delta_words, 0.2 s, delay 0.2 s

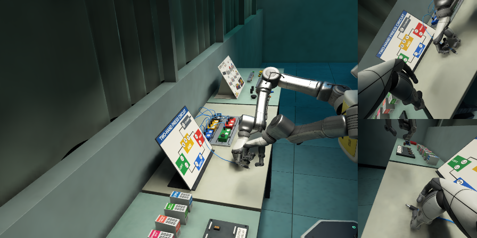R 277 881 1363, 19 95 -24, -76 -1 -65, 12, tips 16 30 122, 18 71 124, 7 47 80, -11 43 72. L 266 747 1153, -16 97 -20, 78 0 -63, 12, tips 16 -31 122, 18 -71 124, 7 -47 80, -11 -44 71. Base. Camera 899, -3 40 92, 100 8 0

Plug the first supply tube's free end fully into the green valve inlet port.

R right 2 down 15 near 1 tipaway 0t500500500i500499500m500500500r500500500 L away 1 tipaway 0 open 1t500500500i500500500m500500499r500500500 B500500500
